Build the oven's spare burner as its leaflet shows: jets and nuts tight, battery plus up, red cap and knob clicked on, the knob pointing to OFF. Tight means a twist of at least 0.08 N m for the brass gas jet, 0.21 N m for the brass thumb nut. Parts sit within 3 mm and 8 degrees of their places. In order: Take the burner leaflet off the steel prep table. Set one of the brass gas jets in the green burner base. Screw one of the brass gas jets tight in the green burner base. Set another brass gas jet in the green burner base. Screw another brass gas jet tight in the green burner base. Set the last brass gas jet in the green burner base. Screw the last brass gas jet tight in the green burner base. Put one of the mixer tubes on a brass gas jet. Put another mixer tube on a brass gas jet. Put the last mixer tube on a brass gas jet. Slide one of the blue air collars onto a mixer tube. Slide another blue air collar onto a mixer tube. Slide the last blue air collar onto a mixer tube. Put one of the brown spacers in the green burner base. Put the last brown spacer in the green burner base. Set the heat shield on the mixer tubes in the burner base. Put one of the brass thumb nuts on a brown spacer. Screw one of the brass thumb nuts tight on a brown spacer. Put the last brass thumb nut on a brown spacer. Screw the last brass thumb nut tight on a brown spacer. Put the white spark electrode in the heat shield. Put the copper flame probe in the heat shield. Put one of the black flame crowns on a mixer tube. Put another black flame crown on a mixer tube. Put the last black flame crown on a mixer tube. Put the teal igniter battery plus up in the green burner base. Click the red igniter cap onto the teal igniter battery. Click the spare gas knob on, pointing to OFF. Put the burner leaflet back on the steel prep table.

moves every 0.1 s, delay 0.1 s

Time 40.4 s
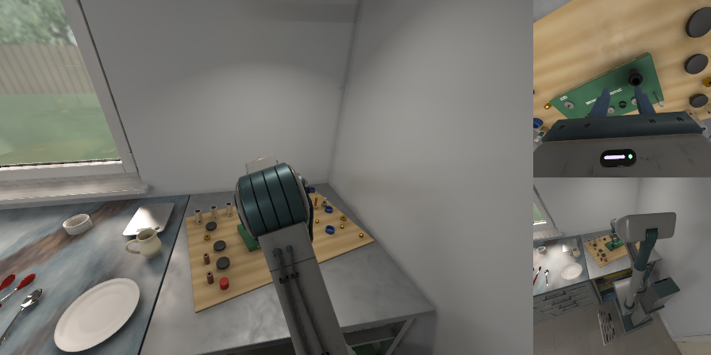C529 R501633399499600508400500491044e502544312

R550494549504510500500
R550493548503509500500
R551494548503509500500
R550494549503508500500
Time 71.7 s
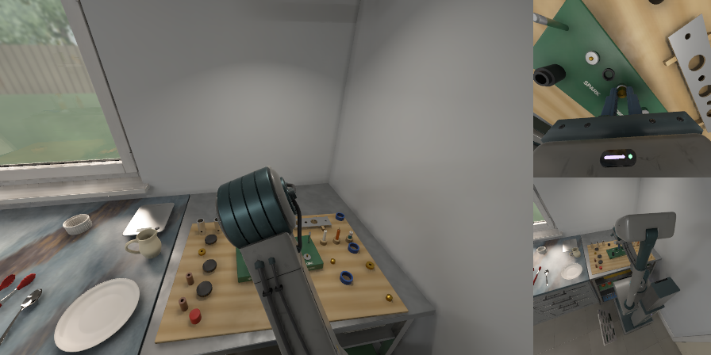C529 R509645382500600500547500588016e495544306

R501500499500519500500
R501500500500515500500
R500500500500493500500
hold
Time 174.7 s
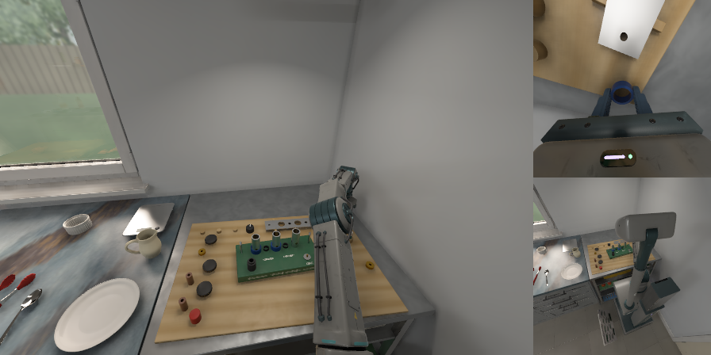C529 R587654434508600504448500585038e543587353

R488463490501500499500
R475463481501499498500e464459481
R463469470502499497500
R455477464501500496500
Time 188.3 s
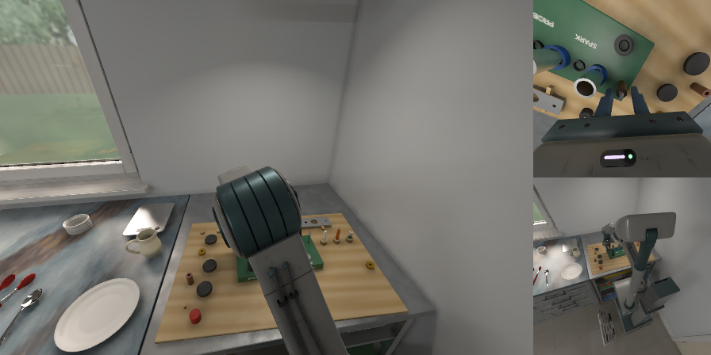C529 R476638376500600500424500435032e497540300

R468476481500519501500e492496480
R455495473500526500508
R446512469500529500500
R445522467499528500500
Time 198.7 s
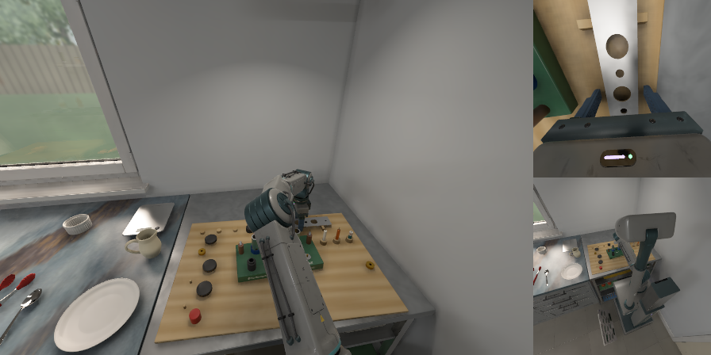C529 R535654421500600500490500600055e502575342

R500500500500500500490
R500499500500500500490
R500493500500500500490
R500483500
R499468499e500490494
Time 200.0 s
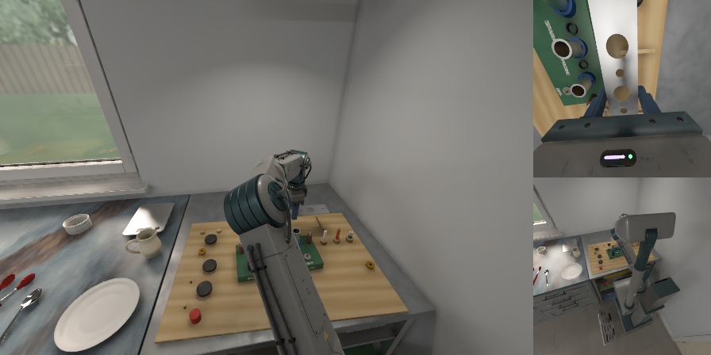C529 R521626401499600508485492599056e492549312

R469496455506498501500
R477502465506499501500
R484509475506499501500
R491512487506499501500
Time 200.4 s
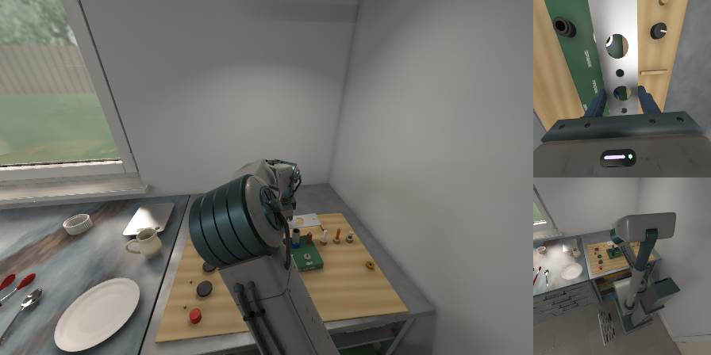C529 R511626386497599516483484597056e491541296

R496510495506499501500
R499505499504500501500
hold
hold
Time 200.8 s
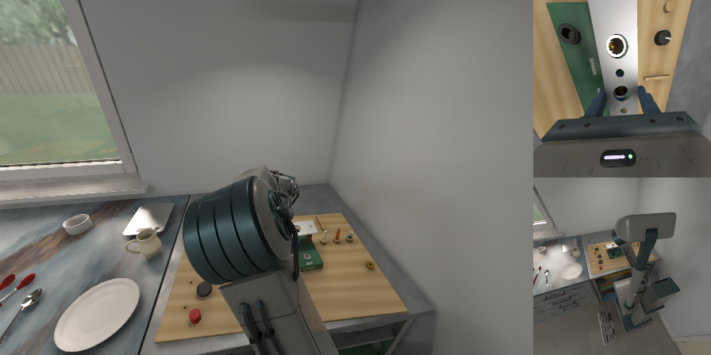C529 R508630382496597523483476596056e492539290

hold
R501499500
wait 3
R500500500
R500502499501500500500
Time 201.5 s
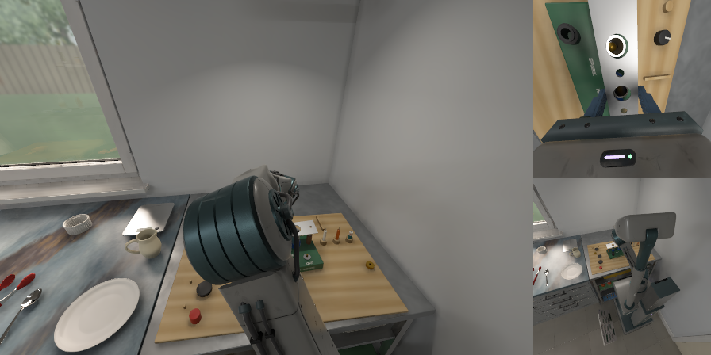C529 R509630382496597523483476596056e492539290

R501504499
R500503500
R500501502
R500500502
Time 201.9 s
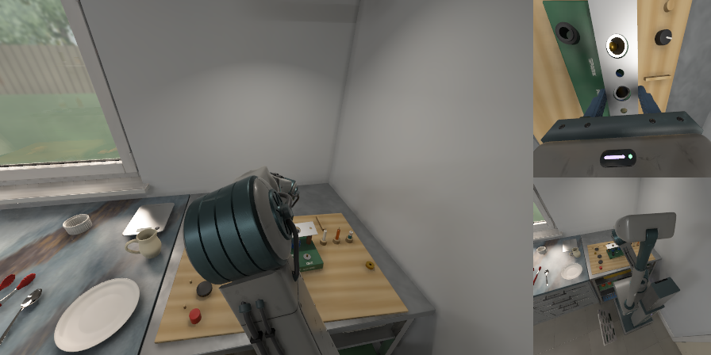C529 R509632383496597524483476595056e492539291

R500500501499500500500
R500502500495500499500
R500503500492500498500
R501504499490500498500
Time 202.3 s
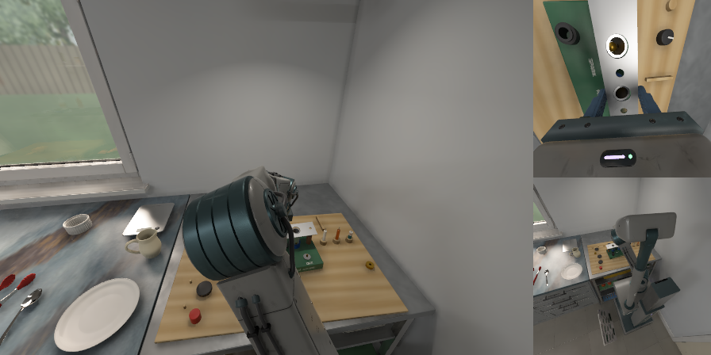C529 R509633383497598518483482597056e490541294

R501504498489500498500
R501505498489500498500
R500506499490500498500
R500505499493500499500
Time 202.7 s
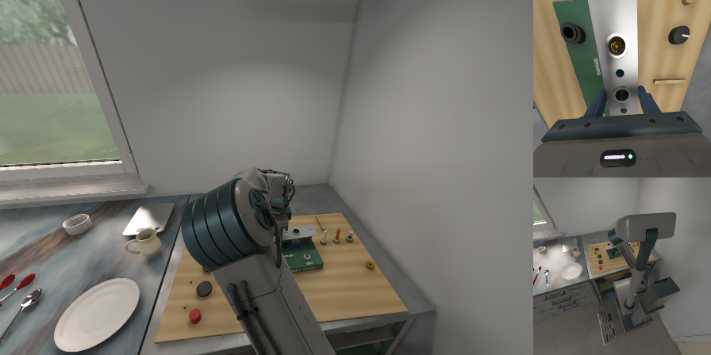C529 R509635382499600505482495598056e488544299

R500504500
R501505500
R500505500
R500505500
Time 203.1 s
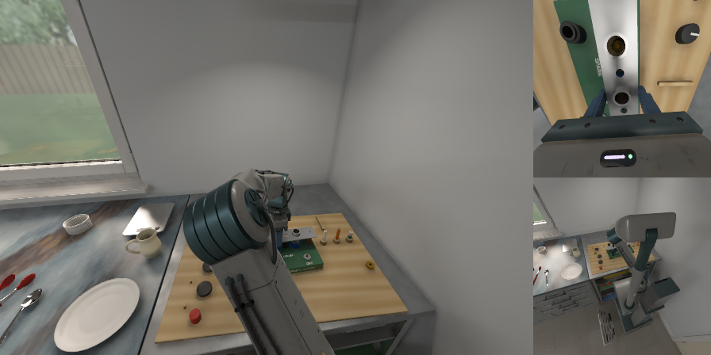C529 R509638382500600500482500598056e486547303

R500505500
R500505500
R500505500
hold
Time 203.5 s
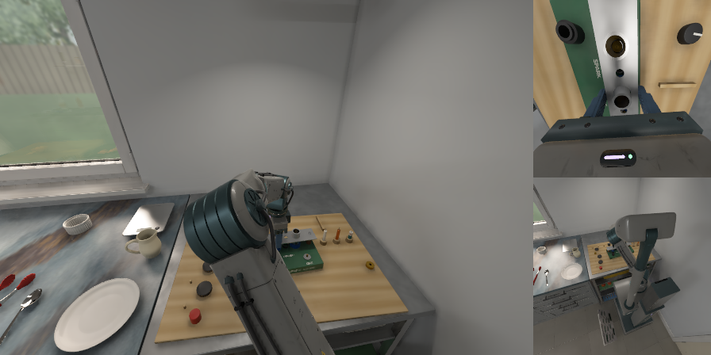C529 R509639383500600501482499598056e486548304

R500499500
hold
hold
hold
hold
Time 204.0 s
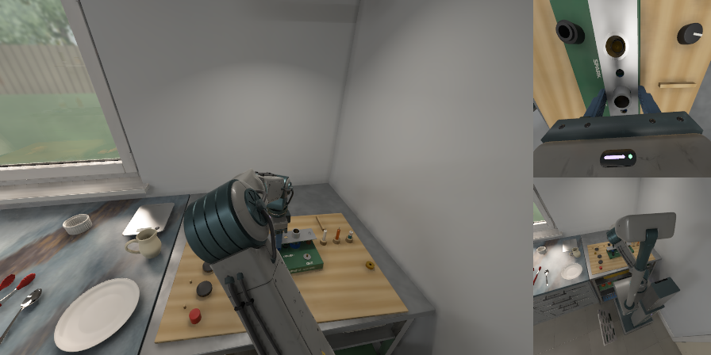C529 R509639382500600500482500598056e486548304

hold
R501500500
R501503499500500500512
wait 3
R500499500
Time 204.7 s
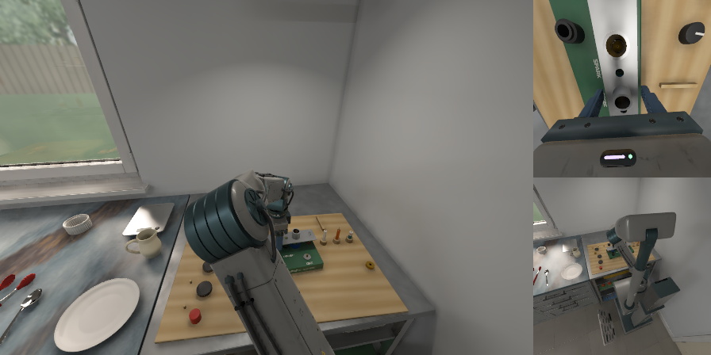C529 R509640382500600500482500598068e486548304

R500493500
R499484500500499500500
R494471500500496500500
R487462500500491500500
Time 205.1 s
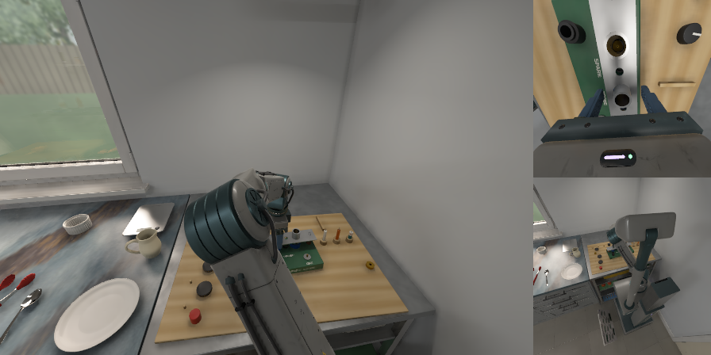C529 R509637382500600500482500598068e487547303

R471466500500479500500
R457478500500468500478
R443493500499459500500e493501494
R437503500499456499500
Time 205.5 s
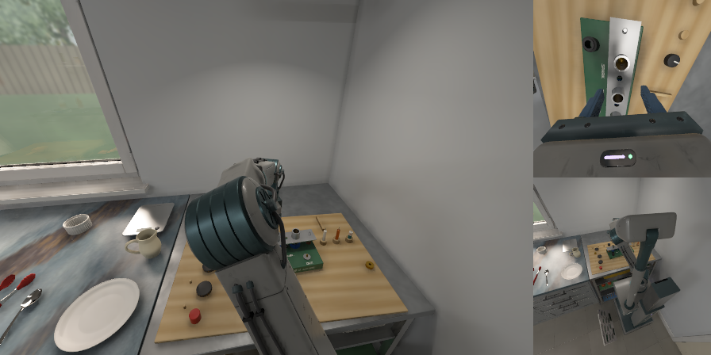C529 R496624382500600501451499587045e488543297

R433509499500453500500
R433509499500452500500
R434508499500452500500
R434509500500453500500e483515508
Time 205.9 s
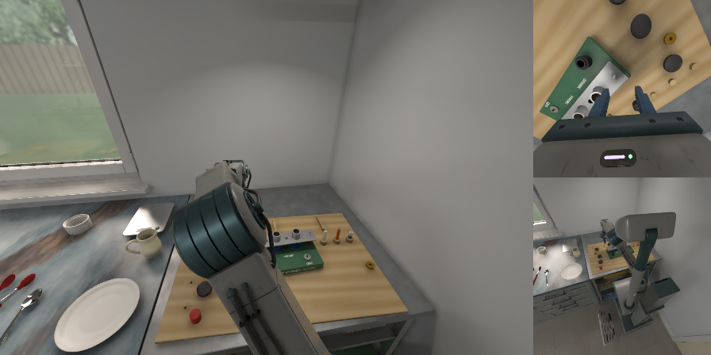C529 R469627382501600500408501538046e483547299

R438513499500455501500e482518509
R444518499500459501500
R456526500500466501500
R469532500500474500500
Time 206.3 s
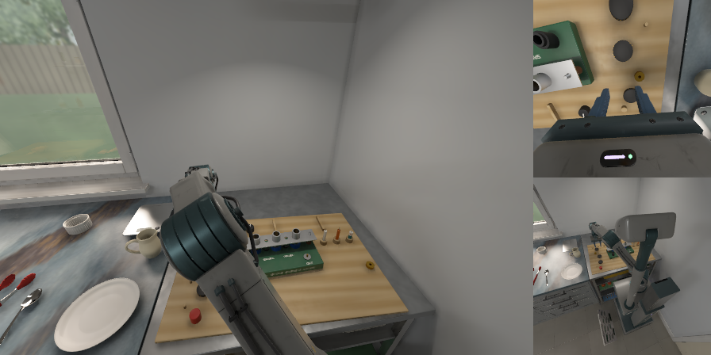C529 R445633382500600500402500478046e476555303

R482534500500484500500
R490531500
R496523500
R500515500
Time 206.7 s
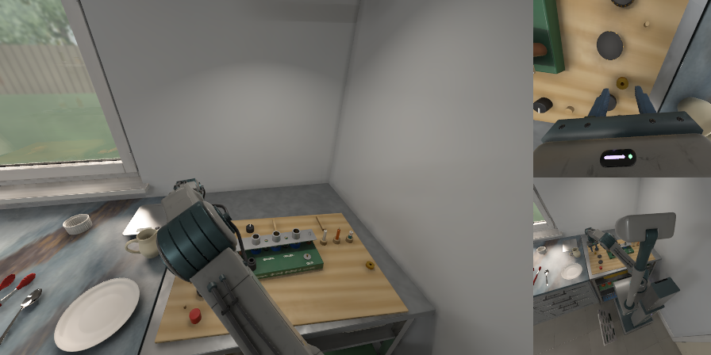C529 R438646382501600500408500460046e472560306

R501507500
hold
hold
hold
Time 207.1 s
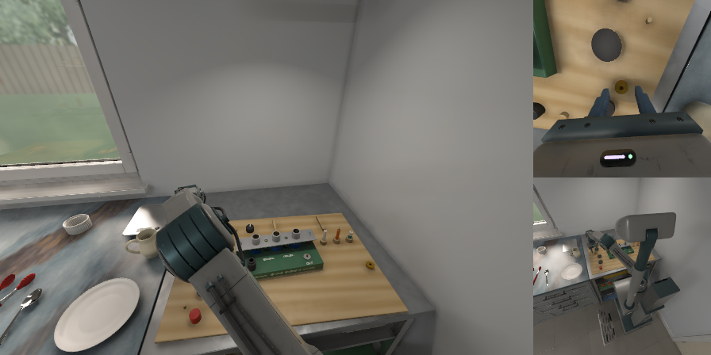C529 R438649382500600500408500460046e472560306

hold
R501507500
R501515501
R501518501
R501514501
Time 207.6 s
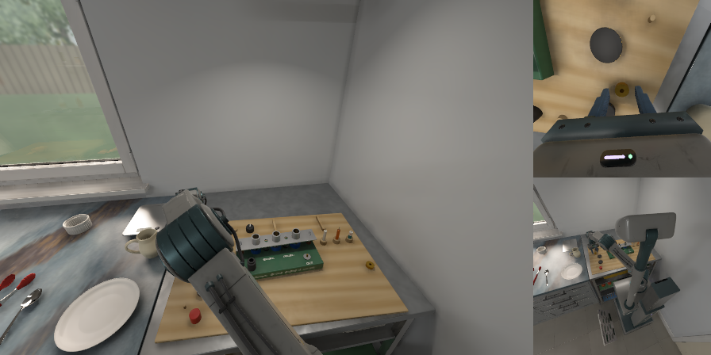C529 R438653382500600500408500460046e471562307

R500508499500499501500
R500503500501499501473
hold
R500499500500500500500
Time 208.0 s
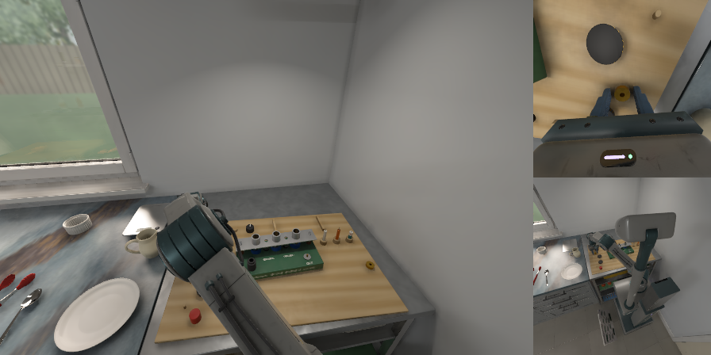C529 R438655382500600500409500459026e471562308

hold
R500498500
R500492500
R500482500500500500490
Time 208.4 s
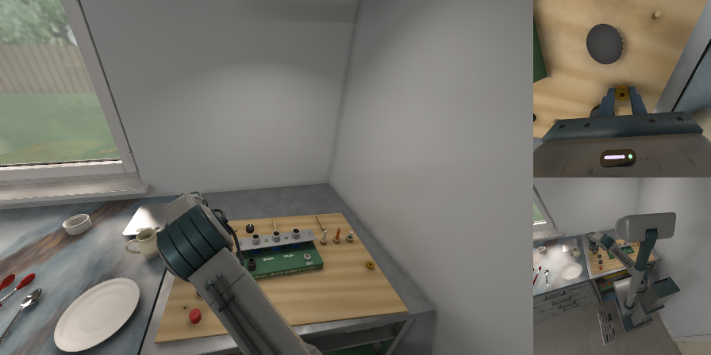C529 R438654382500600500409500459026e471562308

R501467500e504490492
R503455500500499500500
R509449500500493500500
R519451501500485500500
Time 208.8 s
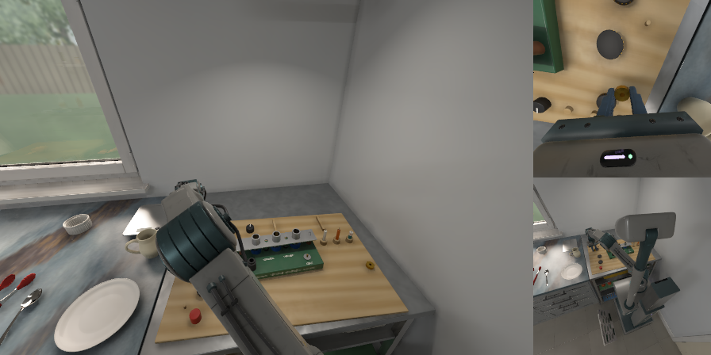C529 R439641382499600500409500458026e473559305

R537460503500472500500
R552471503500461499500
R564484504500453499500
R568493504500450499500e539478499
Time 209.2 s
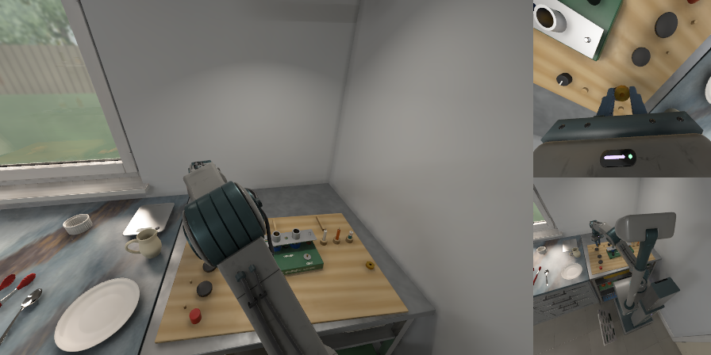C529 R455626383499600500435500424026e485548304

R570497505500447499500e538481499
R570498504500445499500e538484499
R571497505500444500500e538486500
R571498504500443500500
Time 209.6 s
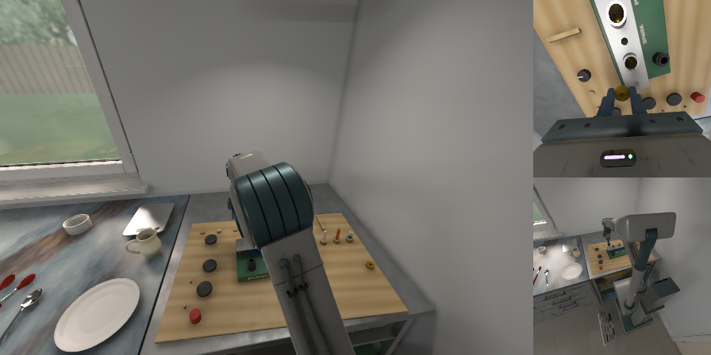C529 R486625385499600500513500401026e505539303

R570497505501444499500
R570498504501445499500
R570497504500448499500
R567498504500453499500
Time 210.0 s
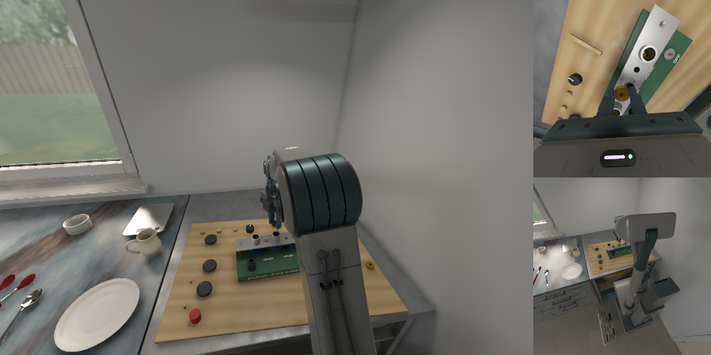C529 R511624386500600500572500431026e515536304

R550499503500467500500
R531500502500480500500
R518500502500488500500
R517500502500490499500
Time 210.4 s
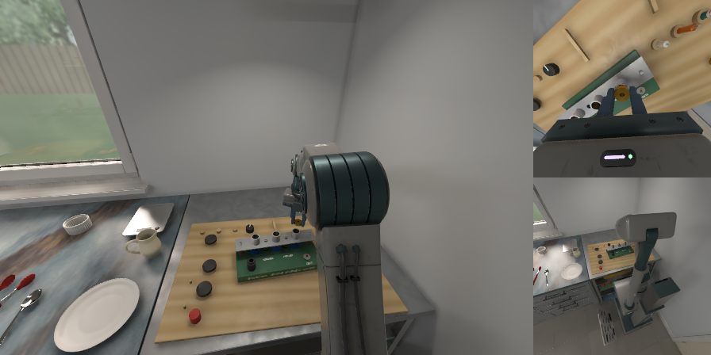C529 R530624387499600500595500468026e525536305

R519501501500490500500
R518502501500490500500e524500501
R517509501500489500500e538501502
R517516501501489500500e544503504
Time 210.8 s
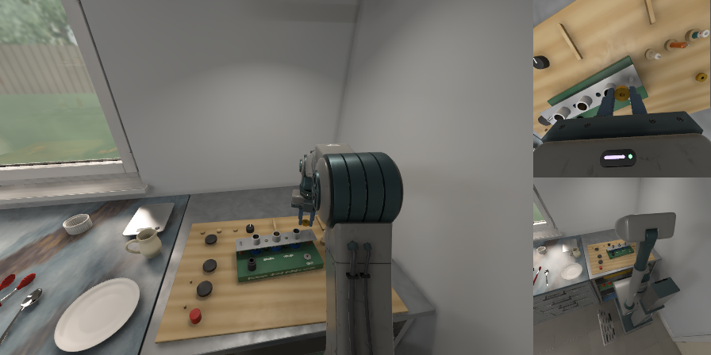C529 R537625388500600500598500481026e533536306

R512519501501491501500e534504505
R505516501e518504505
R501510500500499500500e505503504
hold
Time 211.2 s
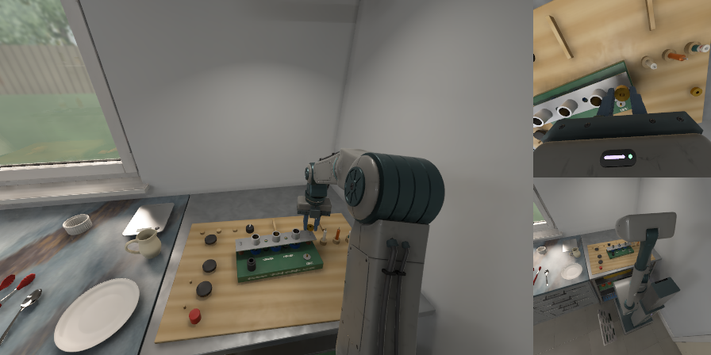C529 R541632388499600500599501489026e542537308

hold
hold
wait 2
R500502499
R501505498
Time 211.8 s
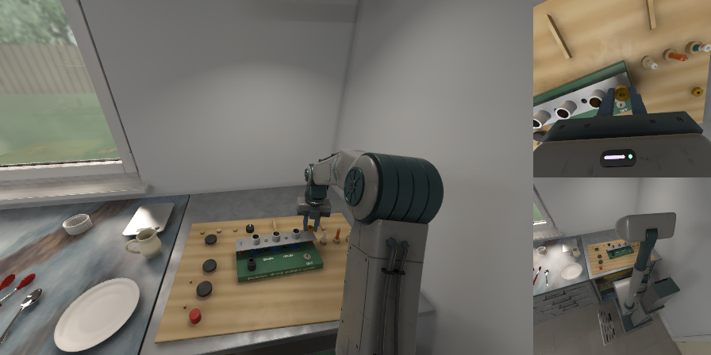C529 R541632388500600500599500489026e542537308

R501507498
R501506499
R500506500
R500506500500504500500
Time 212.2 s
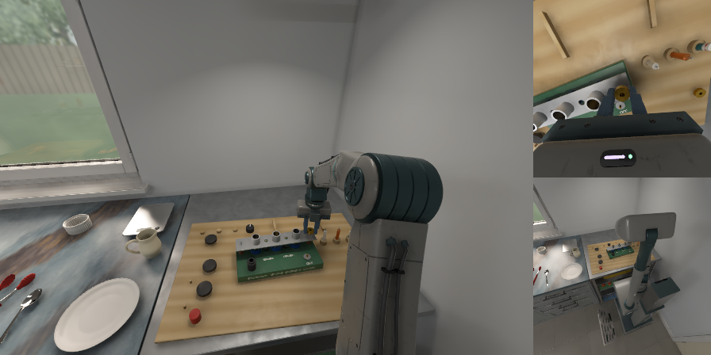C529 R541635387500600500599500489026e542538308

R500504500500524500500
R500502500500547500500
R500502500500561500500
R500502500500564501500
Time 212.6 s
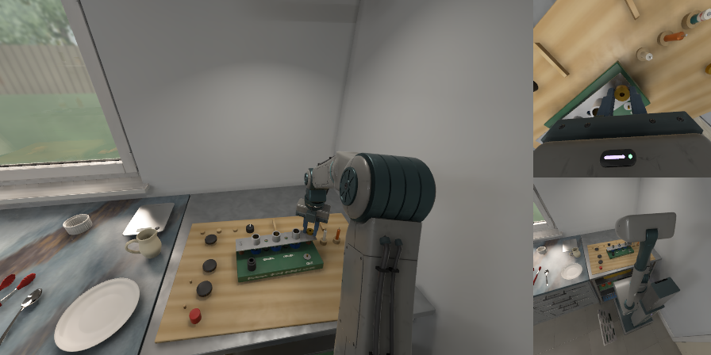C529 R541636388500600500586500450026e541538309

R500502499500564501500
R500502499500564501500
R500502499499565500500
R500502499499565501500
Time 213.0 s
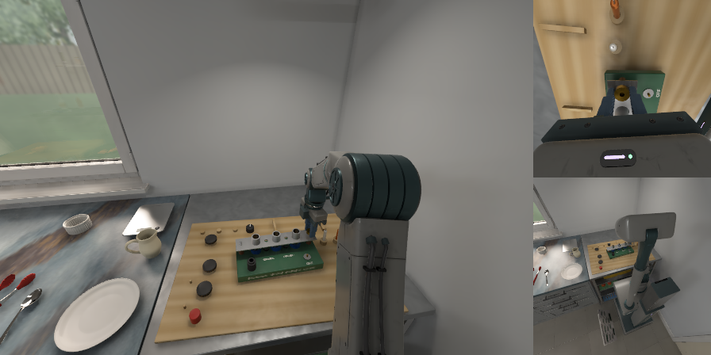C529 R541636388500600501505501400026e535537309

R501502499499564501500
R501502499499564500500
R501502499499564500500
R501502499499565500500
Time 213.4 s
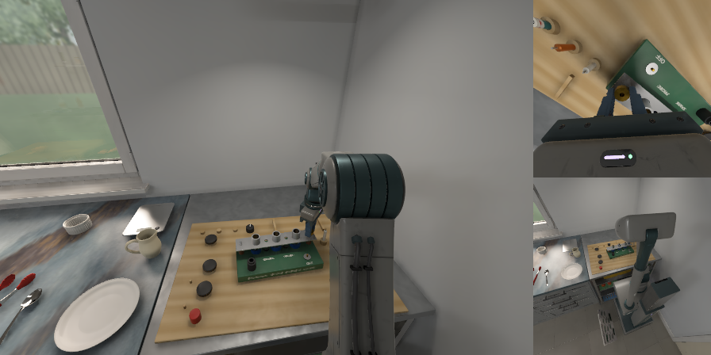C529 R541636388500600500434500425026e532538310

R500502499500565501500
R500502500500564501500
R500502500500564501500
R501502500500564501500
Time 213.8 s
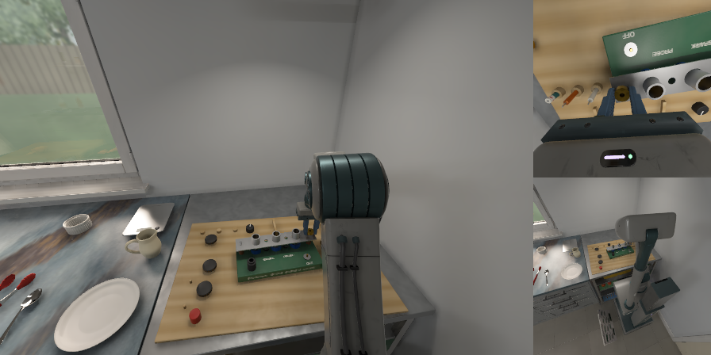C529 R541636388500600500400500504025e528538310

R501502500500564501500e484503503
R501502500500564501500
R501502500500565501500
R501502500500565501500
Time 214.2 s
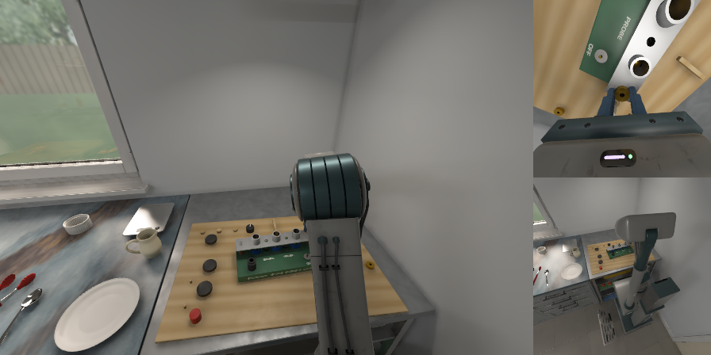C529 R541636388500600500449500586025e520539311

R501502499500564500500
R501502499500564500500
R501502499500564500500
R502503499500565500500
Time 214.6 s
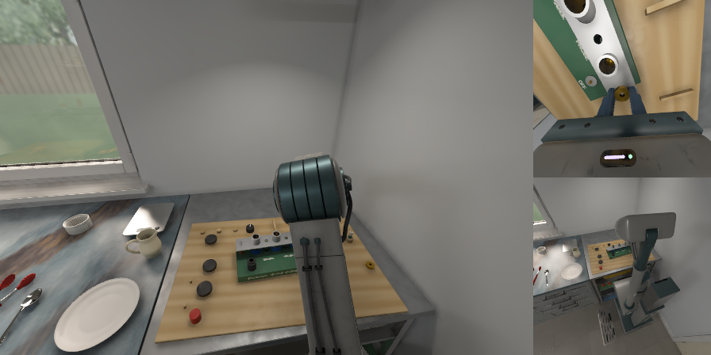C529 R541636388500600500534500594025e514541312

R502503499500565500500
R502503499500564500500
R502503499500564500500
R502503499500565500500e476512506
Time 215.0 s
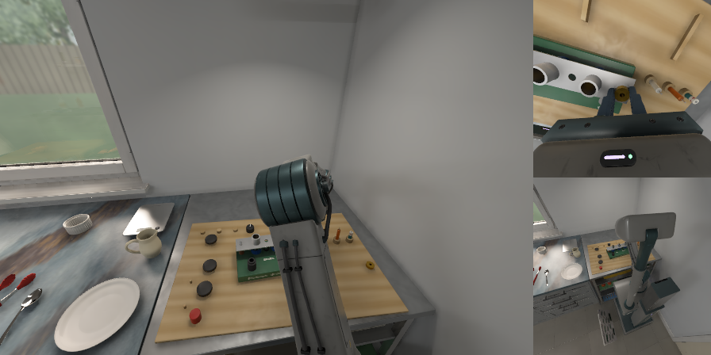C529 R541636388500600500594500533025e507544314

R502503498500565500500
R502503498500560500500e468520510
R502503498500540500500
hold
